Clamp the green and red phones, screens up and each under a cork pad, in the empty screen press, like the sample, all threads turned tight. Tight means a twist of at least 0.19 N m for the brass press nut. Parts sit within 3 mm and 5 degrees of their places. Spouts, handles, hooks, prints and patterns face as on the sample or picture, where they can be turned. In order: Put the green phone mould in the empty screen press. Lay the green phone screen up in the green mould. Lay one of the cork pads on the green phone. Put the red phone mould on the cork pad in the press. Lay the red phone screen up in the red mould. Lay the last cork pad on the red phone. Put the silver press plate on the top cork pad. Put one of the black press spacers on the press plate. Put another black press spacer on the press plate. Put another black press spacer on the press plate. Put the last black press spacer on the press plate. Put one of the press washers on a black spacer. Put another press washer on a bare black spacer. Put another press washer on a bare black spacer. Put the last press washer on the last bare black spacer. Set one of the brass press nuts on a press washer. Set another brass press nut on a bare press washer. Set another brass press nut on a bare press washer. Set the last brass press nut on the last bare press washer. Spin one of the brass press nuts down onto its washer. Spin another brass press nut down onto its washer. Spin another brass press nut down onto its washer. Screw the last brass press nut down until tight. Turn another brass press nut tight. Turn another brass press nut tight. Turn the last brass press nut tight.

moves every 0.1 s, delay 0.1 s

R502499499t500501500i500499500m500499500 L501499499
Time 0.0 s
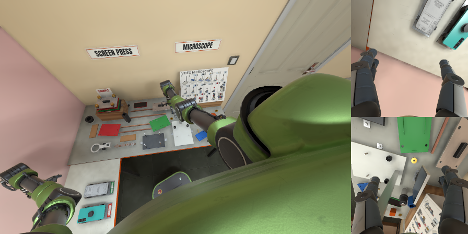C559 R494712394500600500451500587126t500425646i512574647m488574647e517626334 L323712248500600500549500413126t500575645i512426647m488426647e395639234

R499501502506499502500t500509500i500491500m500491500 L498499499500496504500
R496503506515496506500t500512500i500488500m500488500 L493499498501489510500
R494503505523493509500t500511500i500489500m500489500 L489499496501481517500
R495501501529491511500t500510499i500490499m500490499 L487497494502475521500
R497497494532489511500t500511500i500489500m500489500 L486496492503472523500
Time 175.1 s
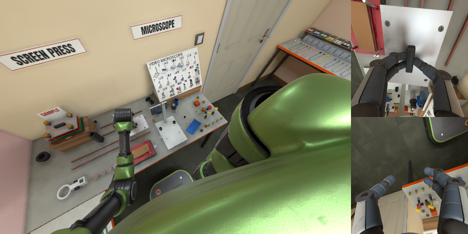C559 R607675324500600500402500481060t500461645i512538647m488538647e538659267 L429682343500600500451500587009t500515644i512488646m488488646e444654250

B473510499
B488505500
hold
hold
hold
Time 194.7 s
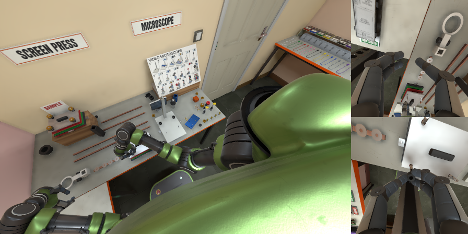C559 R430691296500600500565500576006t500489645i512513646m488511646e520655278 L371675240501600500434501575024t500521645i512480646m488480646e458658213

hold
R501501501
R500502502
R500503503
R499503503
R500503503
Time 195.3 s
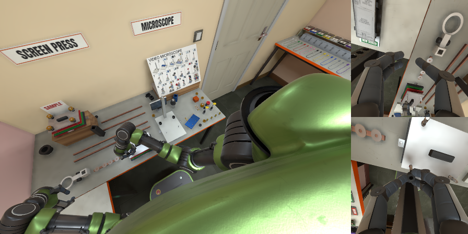C559 R430691296500600500565500576006t500489645i512513646m488511646e520655279 L371675241501600500434501575024t500521645i512480646m488480646e458658213

R500504502
R500505501
R501506500
R501506500
R501506500
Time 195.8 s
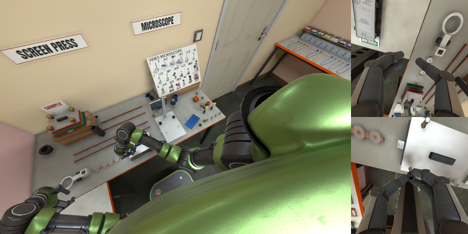C559 R430693297500600500565500576006t500489645i512513646m488511646e520655279 L371675241501600500434501575024t500521645i512480646m488480646e458658213

R501507500
R501507500
R501507500
R501507500
R501507500t500505499i500493498m500496499
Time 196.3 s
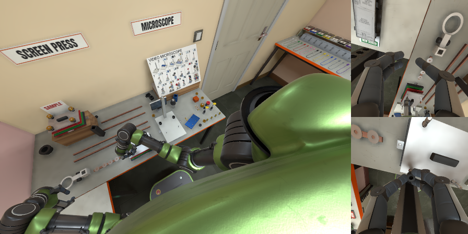C559 R430696297500600500565500576006t500489645i512513646m488511646e520655279 L371675241501600500434501575024t500521645i512480646m488480646e458658213

R501507500t500505498
R501507500t500506498
R501507500
R501507499
R501507499500500501500
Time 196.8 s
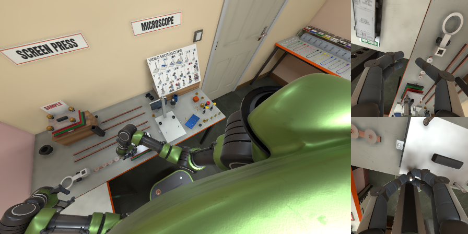C559 R430699297500600500565500576007t500488646i512512647m488511646e520655279 L371675241501600500434501575024t500521645i512480646m488480646e458658213

R501507499
R501507500
hold
hold
hold
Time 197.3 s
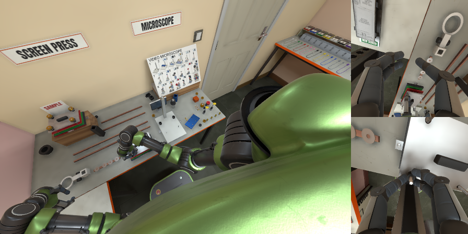C559 R430702297500600500565500576007t500488646i512513647m488511646e521655278 L371675241501600500434501575024t500521645i512480646m488480646e458658213

Rt500505498i500494498m500496499
R501499500t500502499i500498499m500499499
Rt500499500i500501500m500501500
Rt500498500i500502500m500502500
R501496499t500497500i500503500m500504500
R501492499t500496500i500504500m500505500
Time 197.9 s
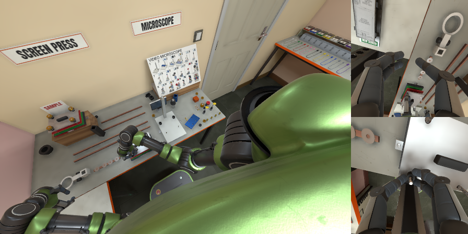C559 R430702297500600500565500576009t500486646i512514647m488512646e521655279 L371675241501600500434501575024t500521645i512480646m488480646e458658213

R501486499i500504500m500505500
R501481500t500497500i500502500m500503500
R501478500
R502477500
R501483500
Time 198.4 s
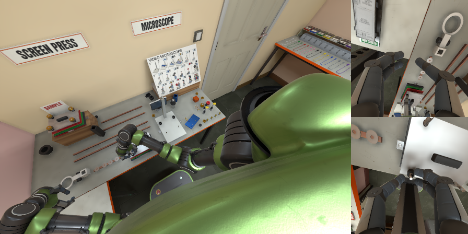C559 R430696297500600500565500576018t500482646i512518647m488517646e520655279 L371675241501600500434501575024t500521645i512480646m488480646e458658213

hold
hold
hold
R502499499
hold
R502497500t500497500i500503500m500503500
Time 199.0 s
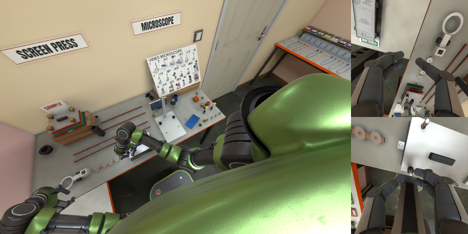C559 R430693297500600500565500576019t500482646i512518647m488517646e520655279 L371675240501600500434501575024t500521645i512480646m488480646e458658213

R506484503500501500500
R512470508500502500500
R526459520500504500500
R542458531500505501500
R556464542501506504500
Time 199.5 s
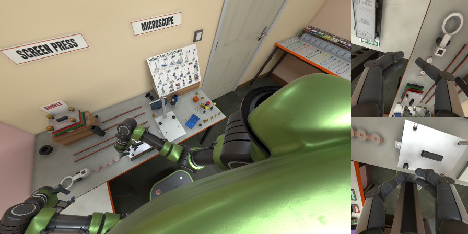C559 R434684301499600500567500574024t500479646i512520647m488520646e520655280 L371675241501600500434501575024t500521645i512480646m488480646e458658213

R565473548503507507500
R569481551506508510500
R571487552508509511500
R572492552510509510500
R572494552512510509500
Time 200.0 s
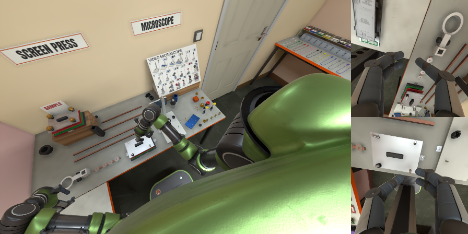C559 R461674322487599507575505566025t500479646i512521647m488520646e537658276 L371675240501600500434501575024t500521645i512480646m488480646e458658213

R571496552513510507500
R571496552514511506500
R571496552515512503500
R571496552515512501500
R571496552515513498500
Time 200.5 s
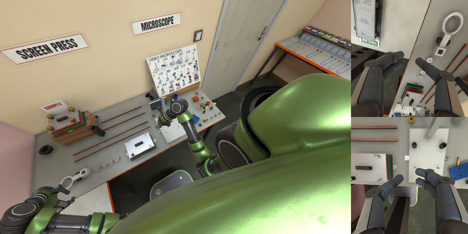C559 R485673340481595524582502557025t500479646i512521647m488520646e544659269 L371675241501600500434501575024t500521645i512480646m488480646e458658213

R570496552514513497500
R570497553512513495500
R570497553510513493500
R570499554508513492500
R570500554506513491500
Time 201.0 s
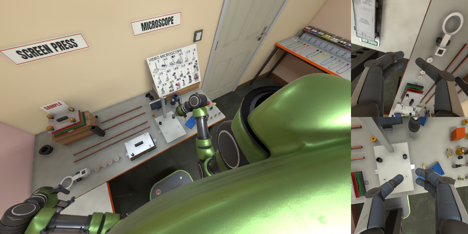C559 R515671363493590543591489540025t500479646i512521647m488520646e544659271 L371675241501600500434501575024t500521645i512480646m488480646e458658213

R570503554504513491500
R570506555502513490500
R569510554500513491500
R569515554499512492500
R567522553496511493500
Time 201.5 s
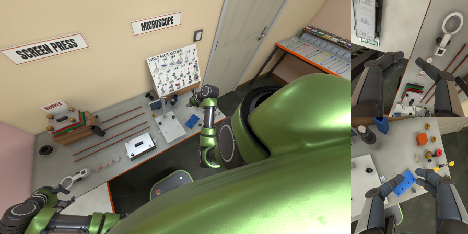C559 R539673382509589545594478525025t500479646i512521647m488520646e545658283 L371675241501600500434501575024t500521645i512480646m488480646e458658213

R565529552493511494500
R559539548486510495500
R552547542480509497500
R539549532473508500500
R526546523468507502500
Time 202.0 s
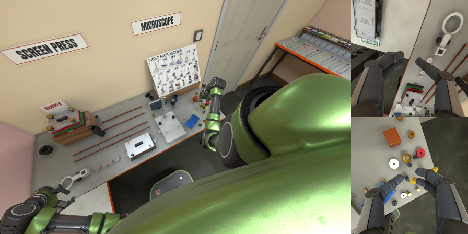C559 R562687401519594528596476516025t500479646i512521647m488520646e551652303 L371675240500600500434500575024t500521645i512480646m488480646e458658213

R516542514468506503500
R509539508473505503500
R504532503481503503500
R501520500
R500509498
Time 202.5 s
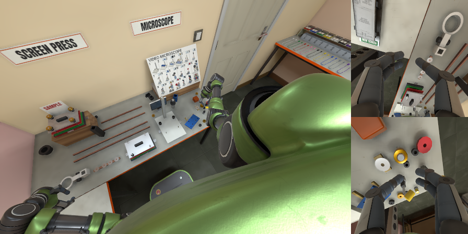C559 R568704405516598490598486517025t500479646i512521647m488520646e558635330 L371675240500600500434501575024t500521645i512480646m488480646e458658213

hold
hold
hold
hold
R500500499
R500502499500499500500
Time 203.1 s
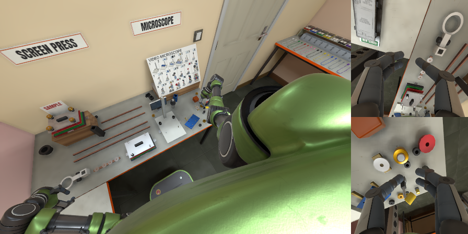C559 R568705405516598489598486517025t500479646i512521647m488520646e558634331 L371675240500600500434501575024t500521645i512480646m488480646e458658213

R500504498500498500500
R500505498500497500500
R500506498
R500506498
R500506498
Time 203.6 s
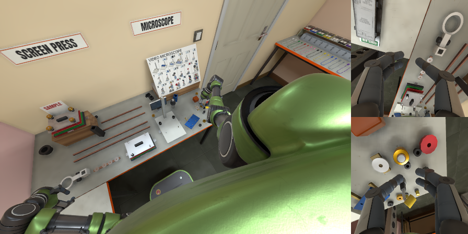C559 R568707405516598489597486519025t500479646i512521647m488520646e558634331 L371675240500600500434501575024t500521645i512480646m488480646e458658213

R500506498
R500506499
R500506499
R499507499
R499507498
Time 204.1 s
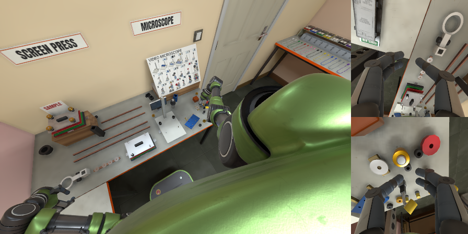C559 R568710405516598489597486519025t500479646i512521647m488520646e558633332 L371675240500600500434501575024t500521645i512480646m488480646e458658213

R499507499
R500507499
R500506499
R500506499
R500506499
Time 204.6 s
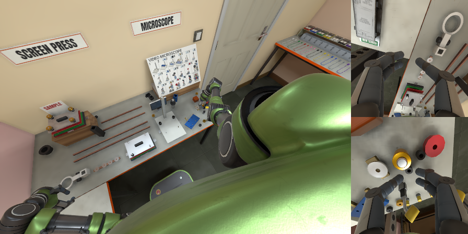C559 R568713405516598489597487520025t500479646i512521647m488520646e558632333 L371675240500600500434501575024t500521645i512480646m488480646e458658213

R500506499
R500507498
R500507498
R500506498
hold
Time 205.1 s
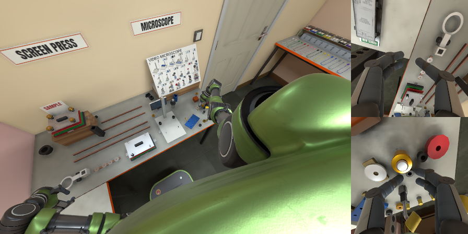C559 R568716405516598489597486520025t500479646i512521647m488520646e559631334 L371675240500600500434501575024t500521645i512480646m488480646e458658213

hold
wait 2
Rt500506500i500495500m500496500
R499499500500501500500
Rt500506500i500495500m500496500
R499499499t500506500i500494500m500496500
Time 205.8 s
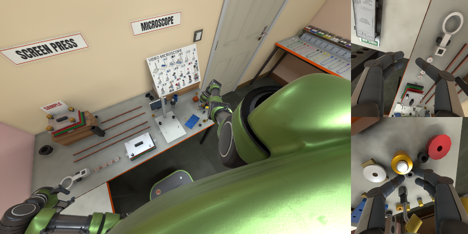C559 R568717405516598489597487519016t500483646i512517647m488517646e559630335 L371675240500600500434501575024t500521645i512480646m488480646e458658213

R500500499t500506500i500495500m500496500
Rt500501500i500499500m500496501
Rm500495500
Rm500495500
Rm500494499
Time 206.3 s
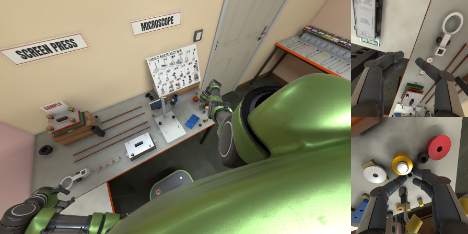C559 R568717405516598489597487519010t500486646i512515647m488512647e559630335 L371675240500600500434501575024t500521645i512480646m488480646e458658213

Rm500495500
R500498498m500495500
R500496498t500504499i500496499m500499500
R500493498t500507497i500494498m500498498
R500489499t500510496i500492497m500497497
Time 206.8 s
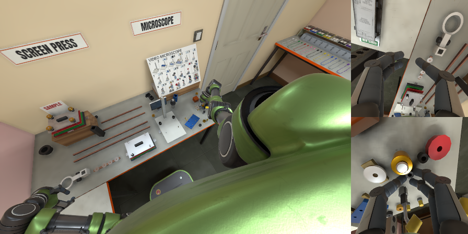C559 R568717404516598489597487519007t500487646i512515647m488506646e559630334 L371675240500600500434501575024t500521645i512480646m488480646e458658213

R499484499i500491497
R499481498m500498499
R499484498t500506498i500490497
R500489499i500489496
hold
